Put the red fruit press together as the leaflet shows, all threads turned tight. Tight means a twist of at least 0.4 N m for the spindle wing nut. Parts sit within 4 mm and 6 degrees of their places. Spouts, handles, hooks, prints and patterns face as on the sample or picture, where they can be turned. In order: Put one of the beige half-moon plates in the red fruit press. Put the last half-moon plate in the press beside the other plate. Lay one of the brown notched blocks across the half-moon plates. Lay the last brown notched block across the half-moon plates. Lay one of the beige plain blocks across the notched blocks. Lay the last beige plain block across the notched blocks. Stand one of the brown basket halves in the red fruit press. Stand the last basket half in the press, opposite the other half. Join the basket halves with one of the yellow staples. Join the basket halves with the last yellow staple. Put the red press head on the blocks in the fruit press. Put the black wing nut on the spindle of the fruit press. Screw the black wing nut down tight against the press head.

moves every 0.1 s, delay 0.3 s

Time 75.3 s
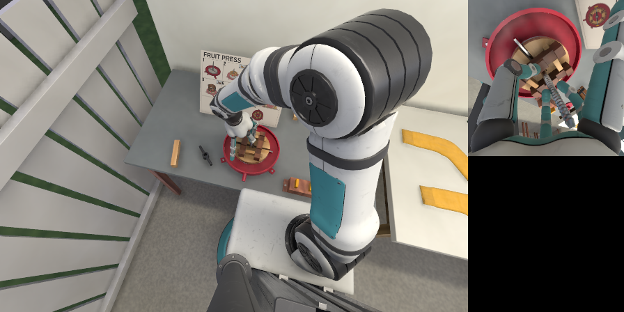C565 R511672352530594515594474477042t500471647i612464630m517523647r483524646l392465633e528540286

R517463506499500503500
R529476511498500505500l494498494
R540488516498500507500
R548496519498500508500
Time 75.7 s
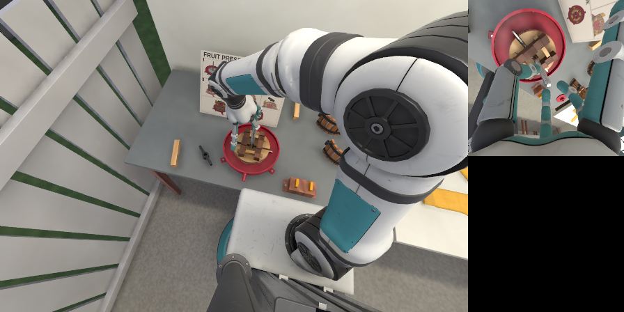C565 R513650353528595515594475477042t500471647i612464630m517523647r483524646l392465633e537534274

R551499520498500509500l496499496
R552500521498500510500
R552501520497500509500l496499496
R552501520498500509500
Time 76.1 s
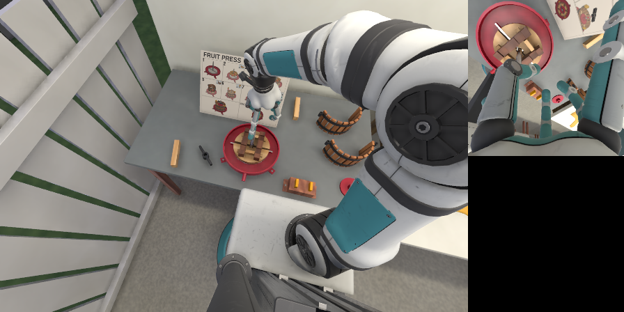C565 R531645361517598511596485478042t500471647i612464630m517523647r483524646l390464632e544532270

R552501520498500509500
R552501520498499509500
R551502520498499509500
R545508520498500508500
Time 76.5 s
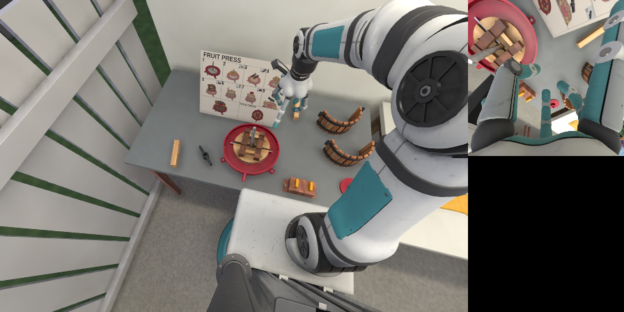C565 R553645370502600507597500478042t500471647i612464630m517523647r483524646l389464631e550533276

R535518521498500506500
R523529522499500503500
R513540523500500501500
R507546523
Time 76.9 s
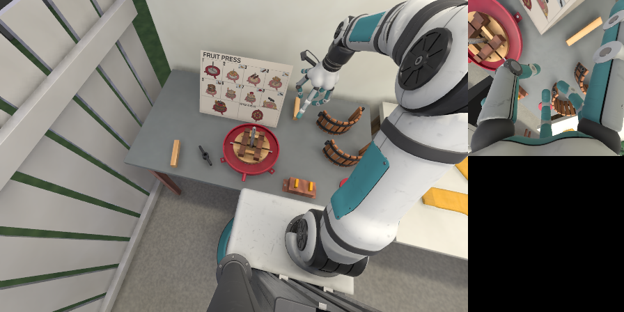C565 R573648379489599504597512478042t500471647i612464630m517523647r483524646l389464631e559538287

R505549523
R504549523
R503549523
R503547522
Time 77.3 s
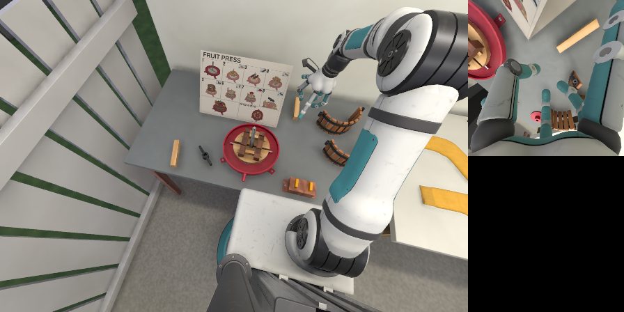C565 R579665390486599502597514478042t500471647i612464630m517523647r483524646l389464631e565548303

R503545519
R502538514
R501527509
R501515504
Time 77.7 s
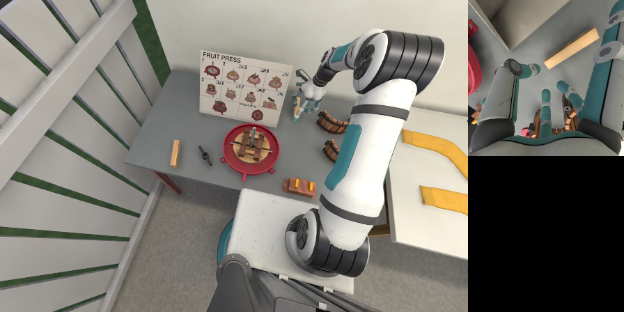C565 R580687400486599502597514478042t500471647i612464630m517523647r483524646l389464631e568563317

R501506501
hold
hold
hold
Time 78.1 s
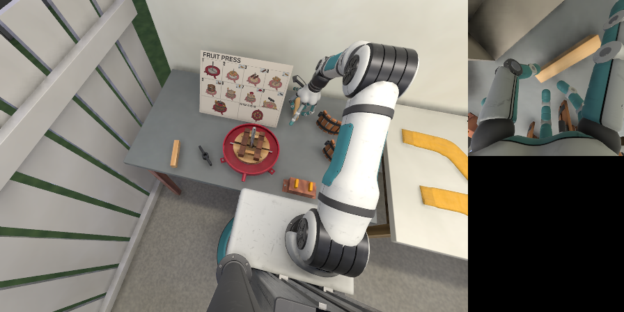C565 R581697404487599503597514478042t500471647i612464630m517523647r483524646l389464631e569573324

R500504499
R500509498
R500514498
R501516499
R501516499
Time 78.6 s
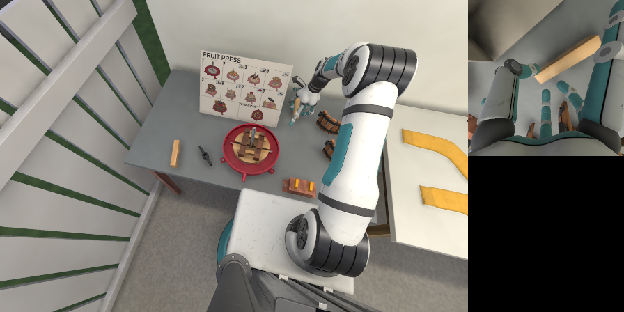C565 R581698404487599503597514478042t500471647i612464630m517523647r483524646l389464631e569574324

R501513498
R500509498
R500506499
hold
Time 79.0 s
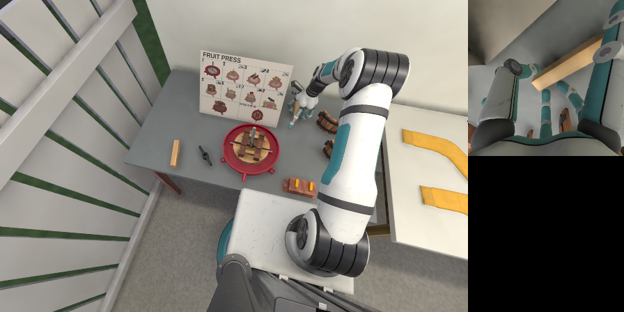C565 R581705404487599503597514478042t500471647i612464630m517523647r483524646l389464631e570577326

hold
Rt500503500m499499500r501499500l498499498
R501501499t500506500m497496500r503496500
hold
Rt500506500m497496500r503496500
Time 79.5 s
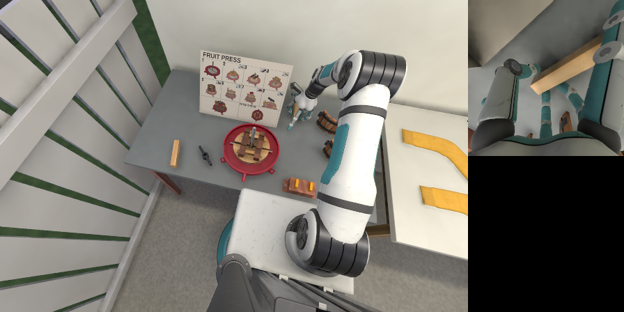C565 R581707404487599503597514478042t500471647i612464630m517523647r483524646l389464631e570579327

R500500499t500506500m497496500r503496500
Rt500506500m497496500r503496500
Rt500506500m497496500r503496500
Rt500504497m498497498r501497498
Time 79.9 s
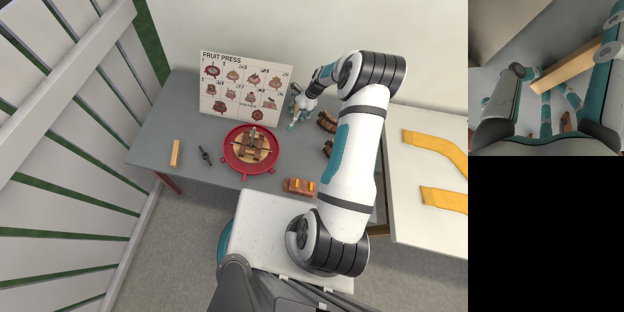C565 R581707404487599503597514478031t500478647i612464630m514519647r486520647l389464631e570579327

Rt500510494i498500502m495493496r504493496l501500501
Rt500515491i495501505m493489493r506489493l504501503
Rt500516491i493502506m493489493r507489493l507502505
R501496499i492502506m494488493r506488493l507502505
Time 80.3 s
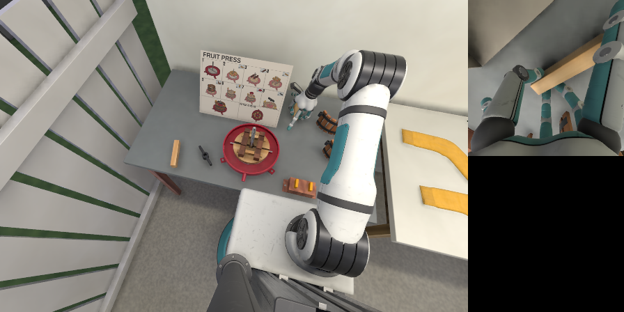C565 R581707404487599503597514478026t500481647i612464630m512518647r488518647l389464631e570579327

R501492499i493502505m495488494r505489494l506502505
R500484499m496488495r504489495l506502504
R500477499i500501500m497488494l506502504
R500475499i502500499r503489495l506502504
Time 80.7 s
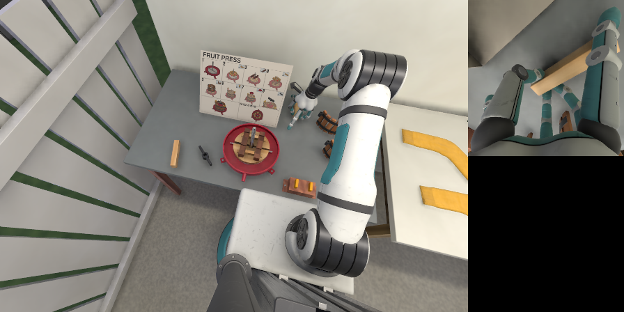C565 R581706403487599503597514478023t500482646i602466638m510517646r490517645l396466636e570579327

R501479499m498488494r503488495l507502504
R501488499
hold
Rm499487495r502488495l503501502
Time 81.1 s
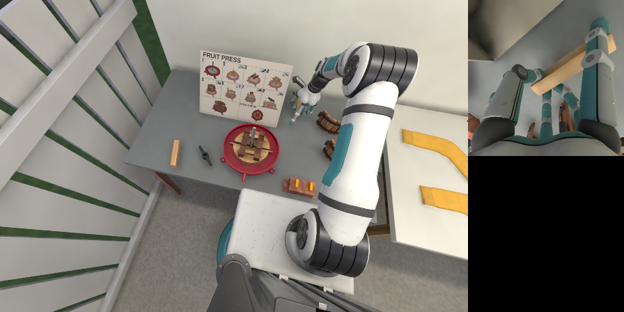C565 R581696404487599503597514478022t500482646i597469642m510517646r490517645l403468641e569573324

hold
R500498498
R502491495501498500500
R504482490502497500500m499487494r501487495l500500499
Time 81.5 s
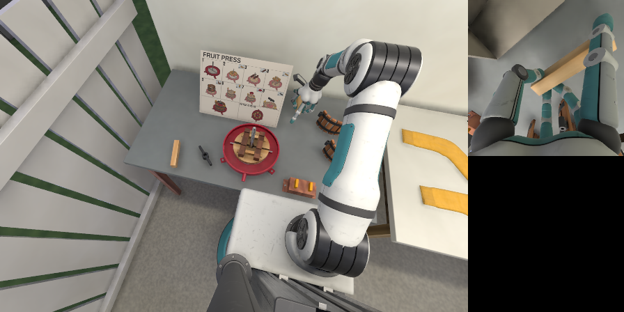C565 R581694403487599503597514478022t500482646i600468640m510517646r490517646l408470644e569572323

R505472483502495499500
R507464479502493498500
R508458476502492498500m500486494r500487495l501501501
R508457475502491498500
